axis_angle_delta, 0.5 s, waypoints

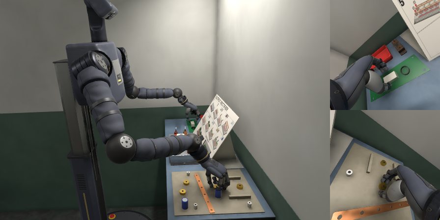R 547 -264 870, -1 0 -100, 95 -31 -1, 24, tips 15 27 125, 24 65 126, 7 66 125, -10 40 66, -22 39 59. L 516 433 898, 0 0 -100, -100 -3 0, 36, tips 15 -21 125, 24 -73 125, 6 -73 125, -10 -40 66, -22 -39 60. Base. Camera 369 -1039 1475, -3 95 -32, 100 2 -4

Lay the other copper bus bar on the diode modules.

right position: 0.0 0.0 -0.1; rotation: 0.06 -0.76 0.65 0.5; gripper: 0.4; thumb: 0.1 1.1 -0.3; index: -0.1 -0.8 -0.1; middle: 0.0 -0.7 -0.1; ring: 0.0 0.0 -0.2; little: 0.1 0.0 -0.1
left position: 0.0 0.0 0.0; gripper: 3.6; thumb: 0.0 0.0 0.0; index: 0.0 0.0 0.0; middle: 0.0 0.0 -0.1; ring: 0.0 0.0 -0.1; little: 0.0 0.0 0.0
base: 0.0 0.0 0.0
